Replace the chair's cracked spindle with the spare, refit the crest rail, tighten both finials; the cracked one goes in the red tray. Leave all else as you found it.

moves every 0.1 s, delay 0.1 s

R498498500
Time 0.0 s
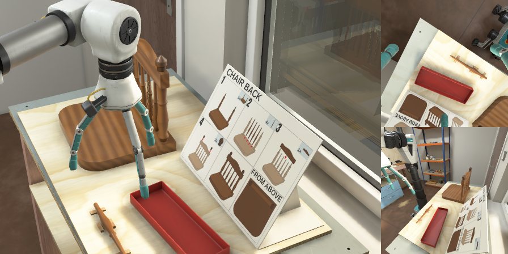C532 R462667486500600500451500587175t500404700i583548700m417548700e389594429

R498492501t500506500i495497500m505497500
R498483501t500512500i490494500m510494500
R499475501t500511500i490494500m510494500
R499472501t500511500i491495500m509495500
R498477501t500511500i490495500m510495500
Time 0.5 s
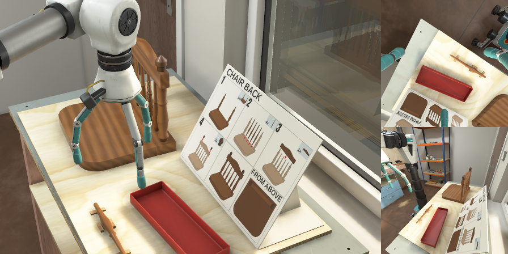C532 R462662486500600500451500587153t500417700i572541700m428541700e389594429

Rt500511500i491495500m509495500
R498493500t500511500i491495500m509495500
Rt500511500i491494500m509494500
Rt500511500i491494500m509494500
Rt500511500i490494500m510494500
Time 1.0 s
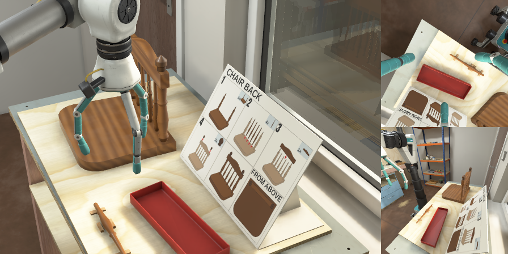C532 R462658486500600500451500587113t500438700i555531700m445531700e389594430

Rt500511500i490495500m510495500
Rt500511500i490495500m510495500
R497498501t500512500i490494500m510494500
R497497502t500512500i490494500m510494500
Rt500512500i490494500m510494500
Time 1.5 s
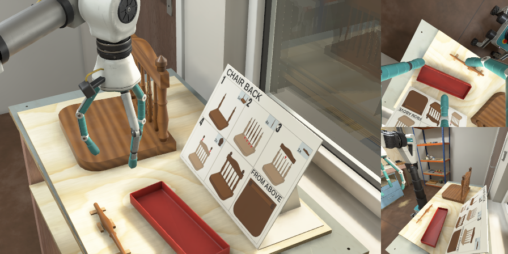C532 R461658486500600500451500587079t500456700i540523700m460523700e389594430

Rt500512500i489494500m511494500
Rt500506500i491495500m509495500
Rt500504500i495497500m505497500
Rt500505499i495497499m505497499
Rt500501500i499499500m501499500
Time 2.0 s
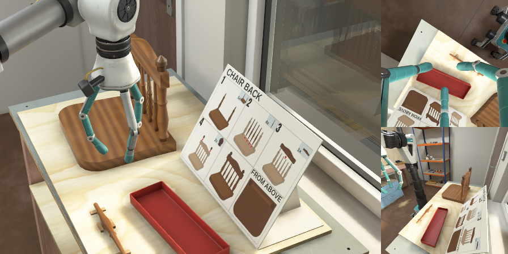C532 R461658486500600500451500587050t500469700i527516700m473516700e389594430

Rt500499500 B499502506
B497506516
B494510528
B492514539
B490517548
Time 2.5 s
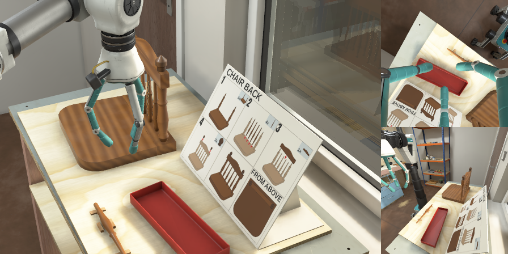C532 R463658496500600500446500584048t500470700i526515700m474515700e393594434

B489520557
B487523565
B485524570
B484525574
B484526577
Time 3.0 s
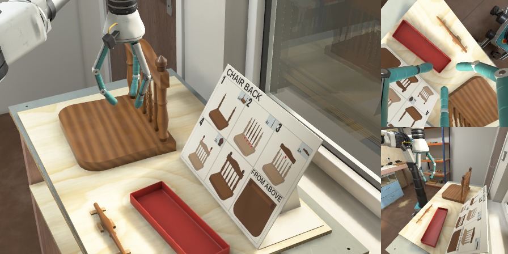C532 R460658539500600500428500569048t500470700i526515700m474515700e407594461

B484527578
B484526577
B484525574
B485524569
R499499498 B487522563
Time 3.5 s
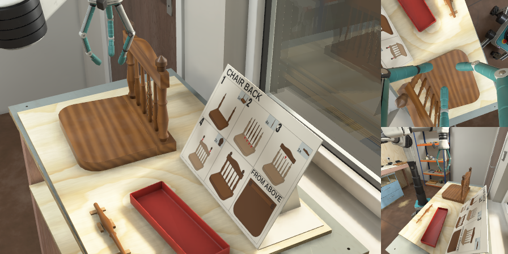C532 R443658588500600500411500546048t500470700i526515700m474515700e415594498

B489519555
B491516546
B493513536
B495509525
B498504513
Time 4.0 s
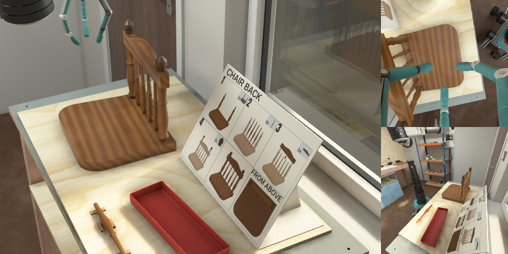C532 R427658615500600499404500529048t500470700i526515700m474515700e414594523

hold
hold
hold
hold
hold
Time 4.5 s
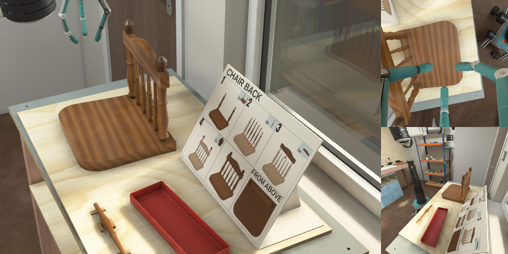C532 R426658617500600500404500528048t500470700i526515700m474515700e414594526

hold
hold
hold
hold
R502499499500510500500
R506499499500520500500
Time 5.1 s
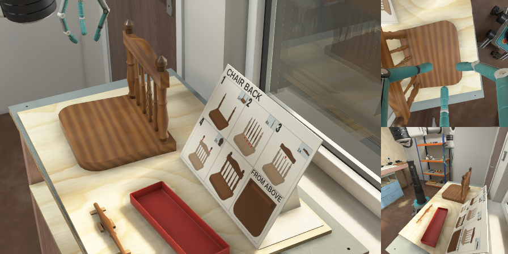C532 R425658617500600500404500528048t500470700i526515700m474515700e414594526

R512500498500534500500
R516500498500545500500
R519500497500552500500
R521500497500556499500
R521500497500557499500
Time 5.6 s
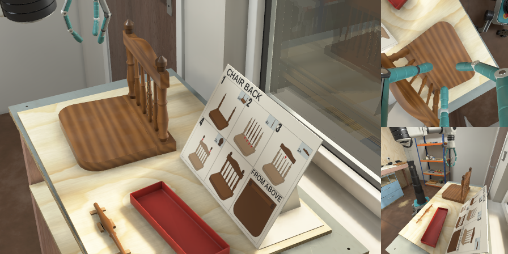C532 R431658617499600500427500568048t500470700i526515700m474515700e414594527

R521500497500557499500
R521500498500557500500
R521500498500557500500
R521500497500558500500
R521500497500558499500
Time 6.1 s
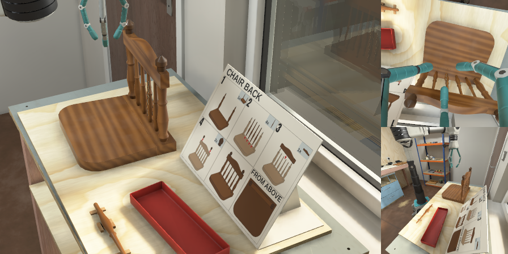C532 R440659616499600500499500600048t500470700i526515700m474515700e415594528

R521500497500558499500
R520500498500557500500
R520500498500557500500
R520500497500557500500
R521500497500557499500
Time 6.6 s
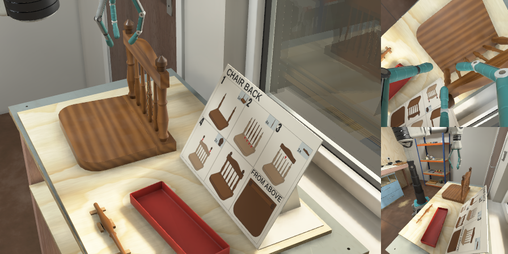C532 R449659615499600500572501569048t500470700i526515700m474515700e415594530

R521500497500558499500
R521500497500558499500
R521500497500557500500
R521500497500557500500
R520499497500557499500
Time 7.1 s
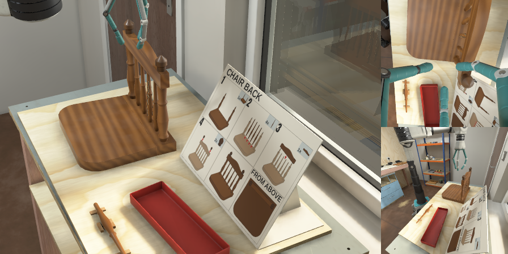C532 R459660614499600500600501495048t500470700i526515700m474515700e416596532

R520499497500558499500
R520500498500558499500
R521500498500557500500
R521500497500557500500
R520500497500556500500
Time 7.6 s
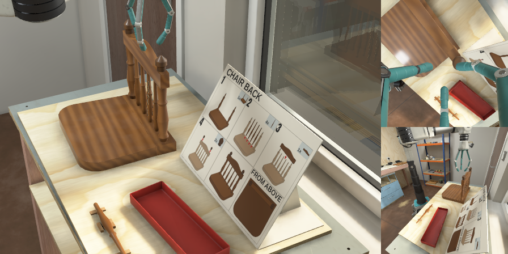C532 R468661613499600500565501424048t500470700i526515700m474515700e417597536

R518501497500553499500
R514504498500542499500
R509508499500528499500
R504507499500515499500
hold
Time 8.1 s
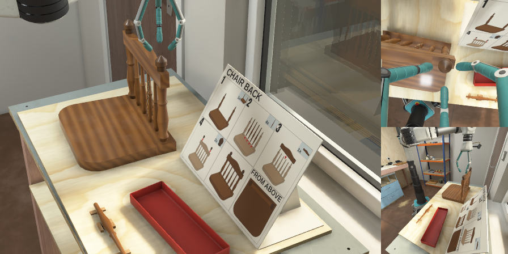C532 R475662613499600500504500400048t500470700i526515700m474515700e418600540

hold
hold
R498498499500500500500
hold
R497502500t500503499i496498499m504498499
R497510500t500510498i487493497m513493497
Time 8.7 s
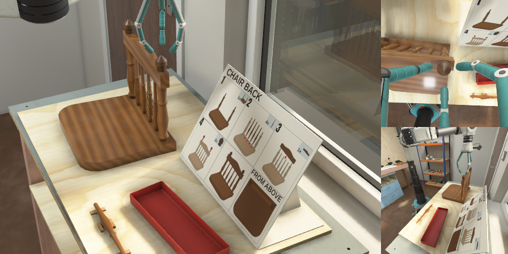C532 R476664613500600500498500400046t500470699i525514700m475514700e418600540

R496517499t500504500i495497499m505497499
R497520499t500498501i504502501m496502501
R497520499t500495501
R497519500500500500500
R497515499
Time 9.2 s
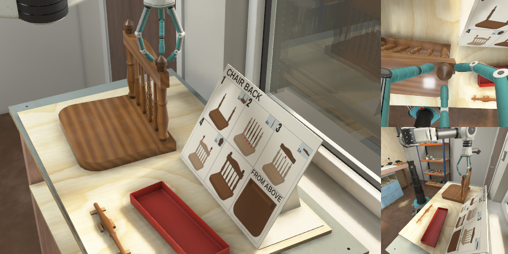C532 R475671613500600500498500400043t500472699i524514699m476514699e418600540

R498509499
hold
hold
hold
R498498500500499500500t500503500i498499500m502499500
R499498500500498500500t500508500i496498500m504498500
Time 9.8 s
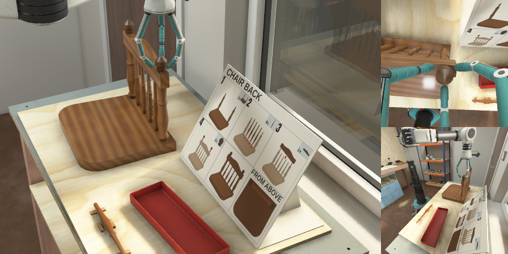C532 R475674613500600500498500400044t500472699i524514699m476514699e418600539

R499498500500497500500t500505500i496498500m504498500
R499498500500496500500t500505500i496498500m504498500
R498498499500496500500t500503500i496498500m504498500
R498498499500493500500t500503500i496498500m504498500
R498498499500475500500t500505498i494496498m507496498
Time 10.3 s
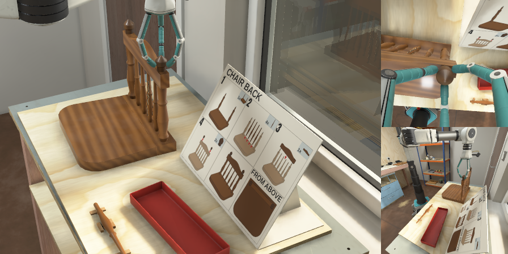C532 R475674613499600500503500400030t500480700i519511700m481511700e418601540

R498499499500455500500t500510496i487492495m513492495
R498499499500439500500t500515495i482489493m519490493
R498498499500432500500m520491493
R498498499501430500500i483488493
R499498499501429500500m520492493
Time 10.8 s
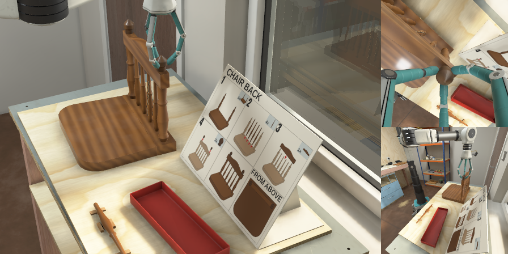C532 R475674613499600499573500432026t500482698i516511699m482509699e418601540

R499498499501429500500
R499498499500429499500t500515495i483487493m521491492
R499498499500429499500t500517494i480486491m524490491
R499498500500429500500t500519493i478484490m526489490
R499498500500429500500i477485490
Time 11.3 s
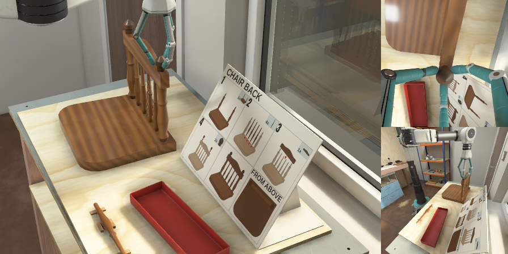C532 R475674613500600499599500515026t500482698i517510699m483509699e418601540

R499498500500429500500t500519494
R499497500501429500500
R499497500501428500500
R499498500500428500500
R499498501500428500500
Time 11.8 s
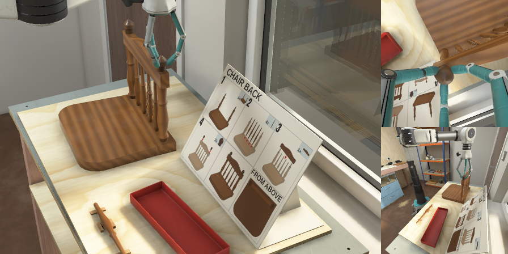C532 R475674612500600500541500591025t500482698i517510699m483509699e418601539

R499497501500429500500
R498497501500429500500
R498497501501429500500
R498497500501429500500
R498497500501429500500
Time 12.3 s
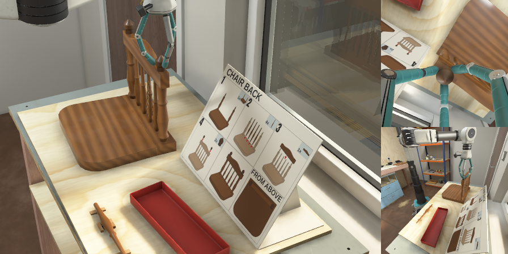C532 R476674613500600500445500583025t500482698i517509699m483509699e418601540

R498497500500429499500
R498497500500428499500
R498497500500428499500
R498497500500429500500
R498497500500429500500
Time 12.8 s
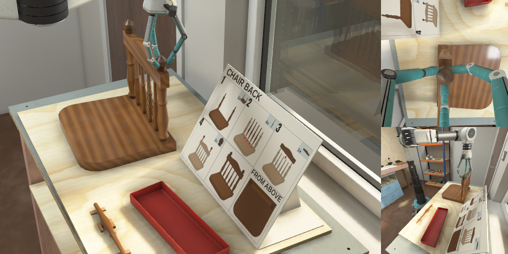C532 R476674613500600500400500498025t500482698i517510699m483510699e418601539

R498497500500429500500
R497497499500432500500t500518494i476484490
R498497499500451500500
hold
R498498499500489500500
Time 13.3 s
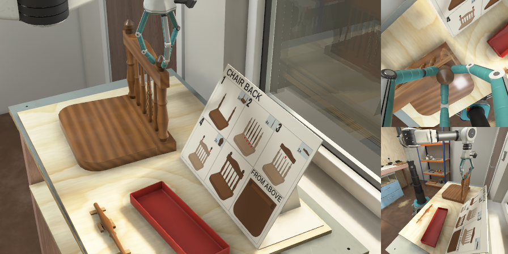C532 R476674613500600500438499422025t500482698i517510699m483510699e418601540

hold
hold
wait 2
R498497499501501500500t500509498i488492496m513494496
R498497499501506500500t500501500i500500501m500500501
R498498499500524500500t500499500i501500500m499500500
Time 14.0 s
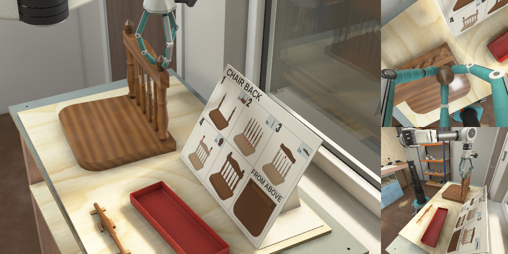C532 R475674613499600500442499418026t500482698i518510699m483510699e418601540

R498498499500544500500t500499499i501501499m499500499
R498499499500559500500t500498499i501501499m499500499
R498498499500566500500t500498500i501502500m498501500
R498498499500569500500t500498500i502501500
R498498499500569500500t500498500m498501500
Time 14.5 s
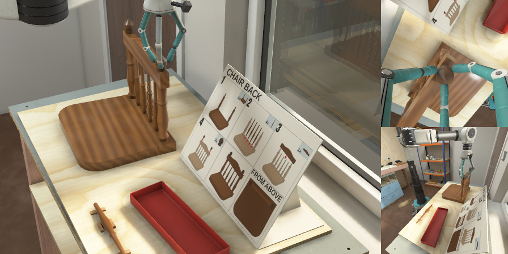C532 R475674613499600500404500473032t500479698i521512699m480511699e418601540

R498498499500569500500t500497501i501501500m498501500
R498498499500569500500
R498498499500570500500t500498501
R498499500500570500500
R498499500500570500500
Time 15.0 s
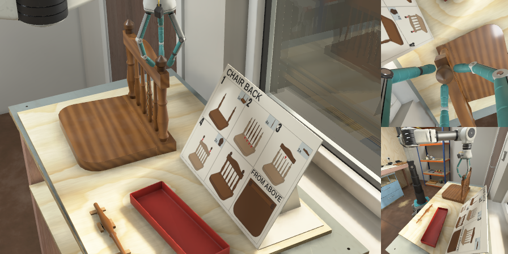C532 R475674613500600500418500557037t500475699i522513699m478512699e417601539

R498499500500569500500
R498498499500569500500
R498498499500570500500
R498498499500570500500
R498498499500570500500
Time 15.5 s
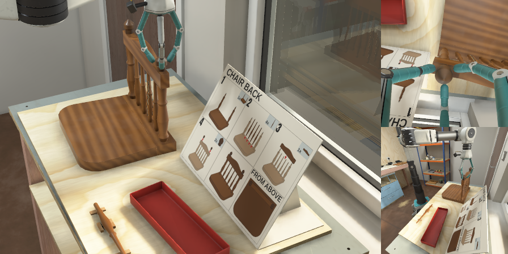C532 R475674613500600500502500600038t500475699i522513699m478512699e417601539

R499498499500569500500
R499498499500569500500
R499498499500570500500
R498498499500570500500
R498498499500570500500
